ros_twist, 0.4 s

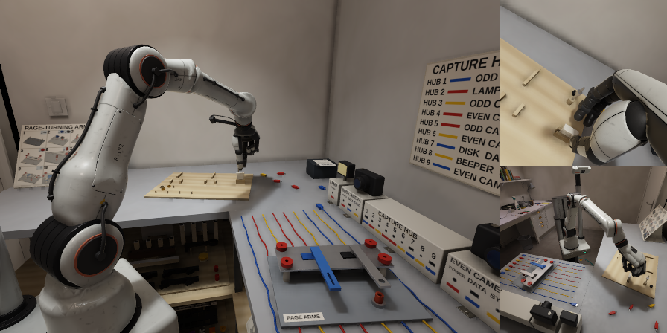R 714 216 102, -1 0 -100, 79 61 0, 25, tips 21 43 177, 33 90 178, 9 90 178, -14 57 94, -30 55 85. Base. Camera -17 -500 380, 71 65 -27, 67 -74 0

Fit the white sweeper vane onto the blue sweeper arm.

twist: {linear: {x: 0.004, y: 0.014, z: -0.060}, angular: {x: 0.00, y: 0.00, z: 0.02}}
gripper: {position: 0.025}
thumb: {thumb_x: 0.000, thumb_y: 0.000, thumb_z: 0.000}
index: {index_x: 0.000, index_y: 0.000, index_z: 0.000}
middle: {middle_x: 0.000, middle_y: 0.000, middle_z: 0.000}
ring: {ring_x: 0.000, ring_y: 0.000, ring_z: 0.000}
little: {little_x: 0.000, little_y: 0.000, little_z: 0.000}
cmd_vel: {linear: {x: 0.000, y: 0.000}, angular: {z: 0.000}}
